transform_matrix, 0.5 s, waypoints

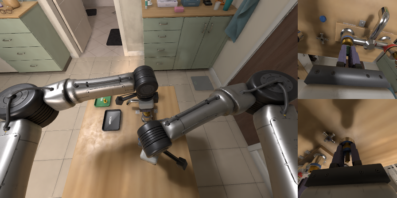R 313 -23 103, 0 0 -100, -91 41 0, 21. L 488 -9 137, 0 0 -100, 100 1 0, 10. Base. Camera 231 -5 589, 55 -4 -83, -6 -100 0
right matrix: -0.412 -0.911 -0.003 0.313 -0.911 0.412 0.003 -0.023 -0.001 0.004 -1.000 0.103; gripper: 0.021
left matrix: -0.008 1.000 -0.002 0.488 1.000 0.008 0.000 -0.009 0.000 -0.002 -1.000 0.137; gripper: 0.010
base: 0.000 0.000 0.000

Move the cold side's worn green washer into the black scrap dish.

right gripper: 0.001
left matrix: -0.008 1.000 0.002 0.477 1.000 0.008 -0.005 0.097 -0.005 0.002 -1.000 0.157; gripper: 0.000
